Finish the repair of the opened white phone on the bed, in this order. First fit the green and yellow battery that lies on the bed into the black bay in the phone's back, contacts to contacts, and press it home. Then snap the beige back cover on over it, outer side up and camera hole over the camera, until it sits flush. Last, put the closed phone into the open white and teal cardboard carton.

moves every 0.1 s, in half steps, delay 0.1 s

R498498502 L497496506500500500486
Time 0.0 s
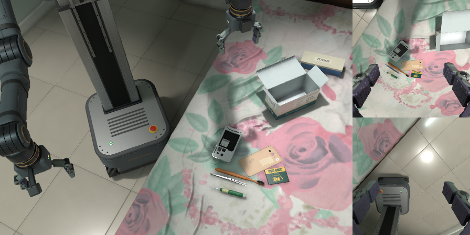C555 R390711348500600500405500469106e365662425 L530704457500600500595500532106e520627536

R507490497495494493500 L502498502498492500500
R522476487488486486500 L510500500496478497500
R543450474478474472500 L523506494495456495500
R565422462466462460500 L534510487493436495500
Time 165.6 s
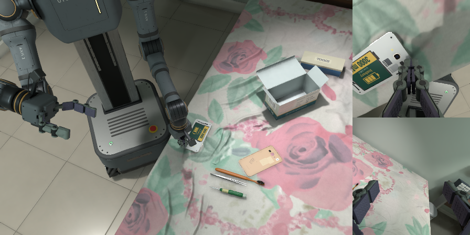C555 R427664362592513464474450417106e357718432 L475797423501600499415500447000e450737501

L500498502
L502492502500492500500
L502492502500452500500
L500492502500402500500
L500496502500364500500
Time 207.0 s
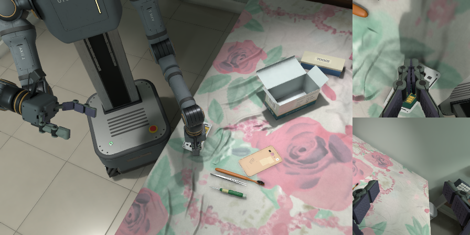C555 R427664362592513464474450417106e357718432 L489797416500600500400500493000e461734492

L500504500500634500500
L500504502500658500500
L500504502500666500500
L500504502500668500500
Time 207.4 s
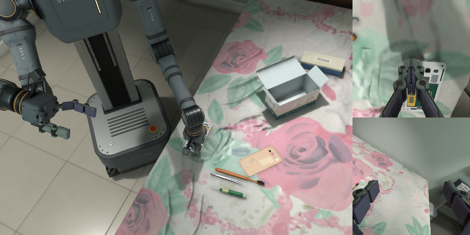C555 R427664362592513464474450417106e357718432 L489797416500600500411500546000e461733492

L500504502500670500500
L500504502500670500500
L500504502500670500500
L500504502500670500500
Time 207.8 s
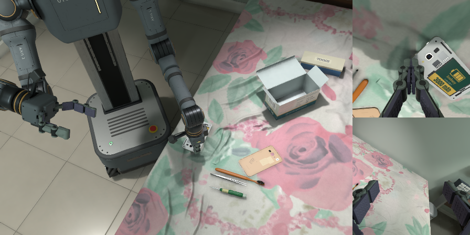C555 R427664362592513464474450417106e357718432 L489797416500600500480500598000e461734492

L500504502500670500500
L500504502500670498500
L502504502500670498500
L502504502500670500500
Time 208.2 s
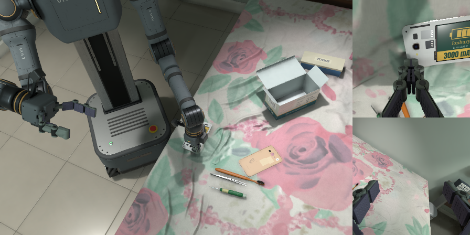C555 R427664362592513464474450417106e357718432 L488797416500600500564500577000e461734492

L502504502500670500500
L502504502500670500500
L502502500498670498500
L502502500498670498500
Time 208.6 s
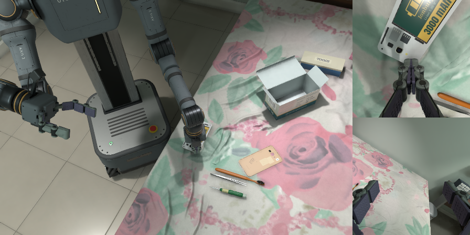C555 R427664362592513464474450417106e357718432 L488797416500600500600500498000e461734492

L500502500500670498500
L500502500500670498500
L500502500500670500500
L500502500500670500500
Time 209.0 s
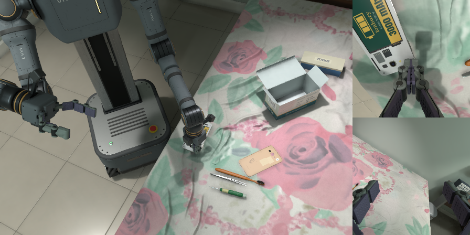C555 R427664362592513464474450417106e357718432 L488797416500600500561500421000e461734492

L500502500500670500500
L500502500500670500500
L500502500500670500500
L500502500498662500500
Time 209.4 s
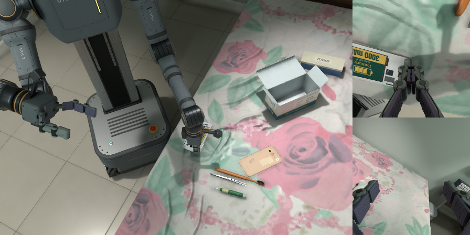C555 R427664362592513464474450417106e357718432 L489797416500600500476500403000e461734492

L500502500498620500500
L500502500498572500500
hold
hold
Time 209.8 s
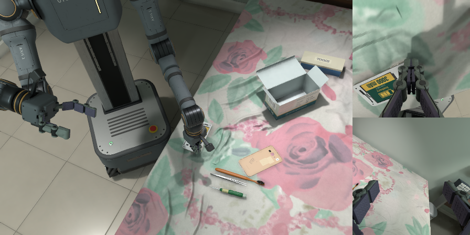C555 R427664362592513464474450417106e357718432 L489797416500600500419500441000e461734492

hold
hold
L498498500
L498492500500494500500
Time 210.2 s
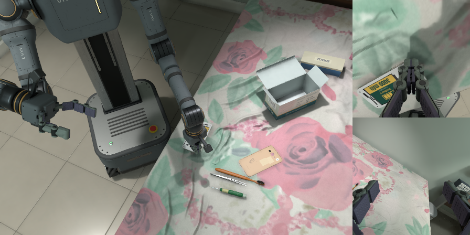C555 R427664362592513464474450417106e357718432 L489797416500600500416500445000e461734492

L498492500500452500500
L500492500500402500500
L500494502500364500500
L500496502500344500500
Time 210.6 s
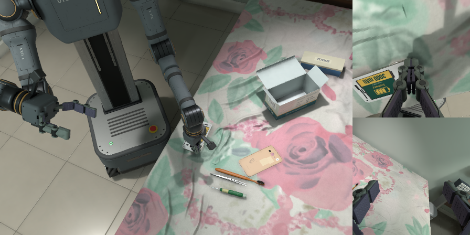C555 R427664362592513464474450417106e357718432 L489797415500600500435500424000e461734492

L500498502500336500500
L500498502500334500500
L500498502500332500500
L500498502498332500500
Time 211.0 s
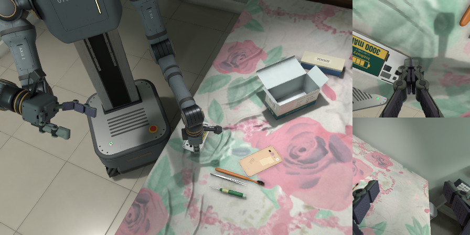C555 R427664362592513464474450417106e357718432 L489797415500600500516500401000e461734492

L500498500498332500500
L500498502498332500500
L500498502500334502500
L498498502500334502500
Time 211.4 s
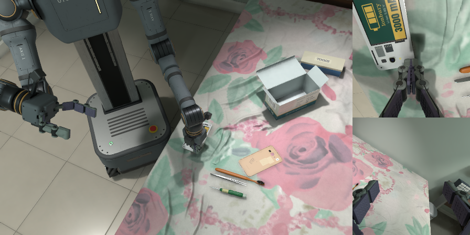C555 R427664362592513464474450417106e357718432 L489796415501600500587499451000e461734492

L500498502500334502500
L498498500500332500500
L500498500500332500500
L500498500500332500500
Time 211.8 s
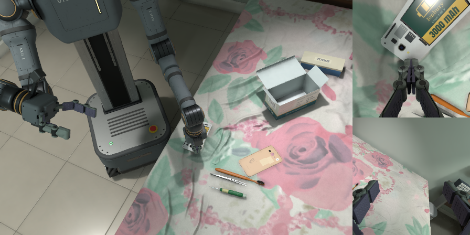C555 R427664362592513464474450417106e357718432 L489797415500600500593500538000e461734492

L500498502500332500500
L500498502498332500500
L500498502498332500500
L500498502498334500500
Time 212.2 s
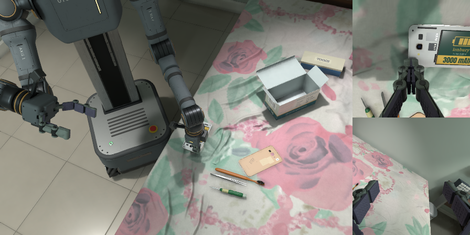C555 R427664362592513464474450417106e357718432 L489797415500600500528500596000e461734492

L498498502500334502500
L498498502500332502500
L500498502500332502500
L500498500500332500500
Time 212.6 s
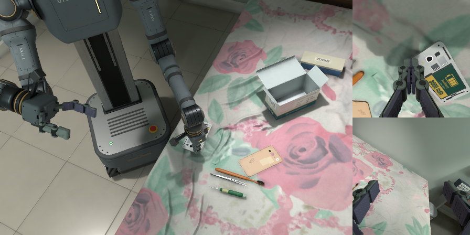C555 R427664362592513464474450417106e357718432 L489797415500600500443500582000e461734492

L500498500500332500500
L500498500500342500500
L500504502500382500500
L500508502498440500500
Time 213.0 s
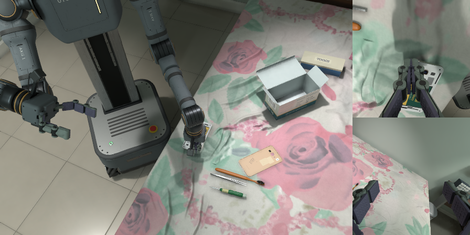C555 R427664362592513464474450417106e357718432 L489797415500600500400500509000e461734492

L500508502498520500500
L498506502500588500500
L498504502500634498500
L500504502500656498500
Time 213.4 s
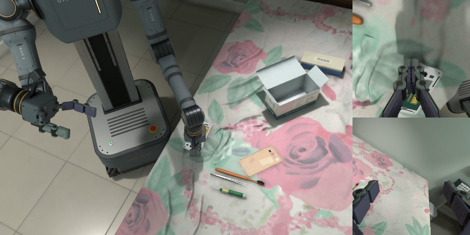C555 R427664362592513464474450417106e357718432 L489797415500600500401500516000e461734492

L500504502500666500500
L500504502500670500500
L500504502500670500500
L500504502500670498500
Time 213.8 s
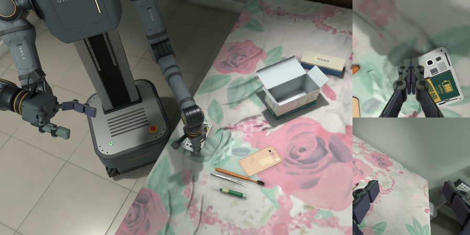C555 R427664362592513464474450417106e357718432 L488797415500600500449500586000e461734492

L500504500500670498500
L500504500500670498500
L502504502500670500500
L502504502500670500500
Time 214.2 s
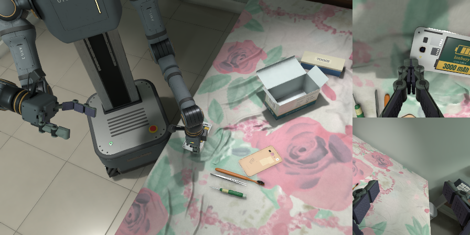C555 R427664362592513464474450417106e357718432 L488797415500600500535500594000e461734492

L502504502500670500500
L502504502500670498500
L502504500500670498500
L502504500500670498500
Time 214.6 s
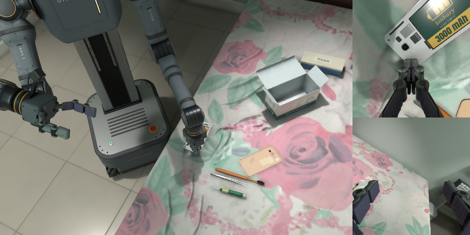C555 R427664362592513464474450417106e357718432 L488797415500600500595500531000e461734492

L502504500500670498500
L500504502500670498500
L500504502500670500500
L500504502500670500500
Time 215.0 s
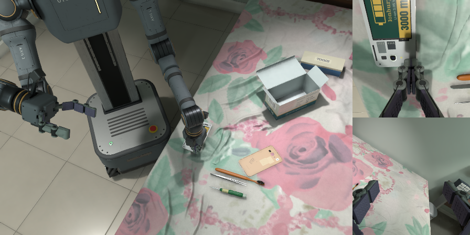C555 R427664362592513464474450417106e357718432 L488797415500600500584500445000e461734492

L502504502500670500500
L502504502500670500500
L502504500498670500500
L500504502500670498500
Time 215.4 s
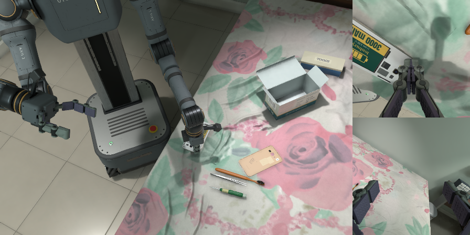C555 R427664362592513464474450417106e357718432 L488797415500600500509500400000e461733492

L500504500498670498500
L500504502500662498500
L502504502500620500500
L502504502500572500500
